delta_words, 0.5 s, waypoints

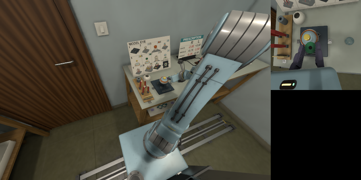R 280 470 511, -36 69 63, 87 0 49, 30. Base. Camera 602, 0 78 63, 100 0 0

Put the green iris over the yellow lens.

R left 18 down 1 away 5 tipaway 0 close 4 B500500500
